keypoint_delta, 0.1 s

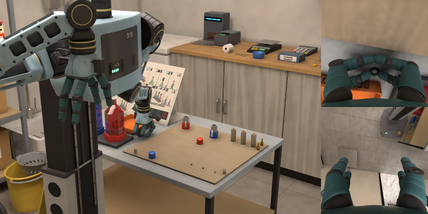R -176 354 1006, 0 100 0, 48 0 88, 112, tips 19 -66 131, 19 66 131, -19 66 131, -19 -66 131. L -85 846 1972, 0 100 0, -48 0 -88, 0, tips 19 6 108, 19 -7 108, -19 -14 108, -19 15 108. Base. Camera 839, 0 33 94, 100 1 0

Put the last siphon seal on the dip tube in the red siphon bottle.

R500500500i500500500m500500500r500500500 L500501500500501500500501500t500499500i500503498m500501500r500498500 B500500500
